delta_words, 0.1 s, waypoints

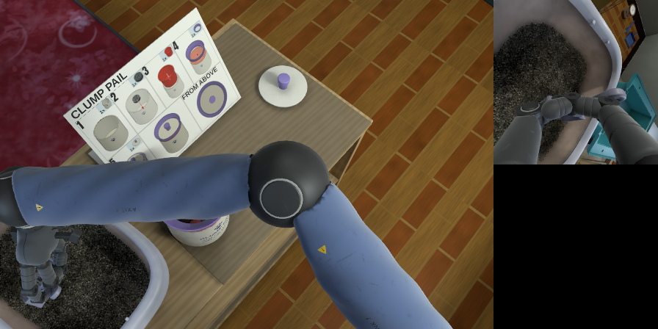R -403 993 163, 0 88 -47, -8 -47 -88, 0, tips 0 -2 164, 15 -27 119, -15 32 179. Base. Camera 1173, 0 92 40, 100 0 0

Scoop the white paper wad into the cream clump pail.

R down 40 tipaway 2 tipleft 2t500505498i500500500m500485496 B500500500
